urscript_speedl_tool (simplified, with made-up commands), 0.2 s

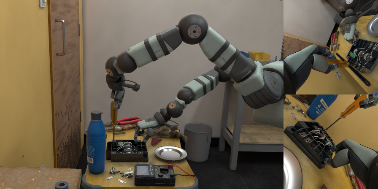R 6 535 1242, -31 95 -3, -94 -31 -14, 7, tips 13 25 104, 13 51 106, 6 38 53, -9 36 46. L -84 359 1159, -19 98 6, -16 3 -99, 16, tips 12 -24 104, 20 -50 105, 5 -55 105, -9 -36 47. Camera 566, 1 26 97, 100 -3 0

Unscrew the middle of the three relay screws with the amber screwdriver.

right: speedl(in_tool([0.000, 0.000, 0.000, 0.00, 0.00, 0.00]), a=5)
right: rq_move(255)
right: set_thumb([0.000, 0.000, 0.000])
right: set_index([0.000, 0.000, 0.000])
right: set_middle([0.000, 0.000, 0.000])
right: set_ring([0.000, 0.000, 0.000])
left: speedl(in_tool([0.000, 0.001, 0.000, 0.00, 0.00, 0.00]), a=5)
left: rq_move(253)
left: set_thumb([0.000, 0.000, 0.000])
left: set_index([0.000, 0.000, 0.000])
left: set_middle([0.000, 0.000, 0.000])
left: set_ring([0.000, 0.000, 0.000])
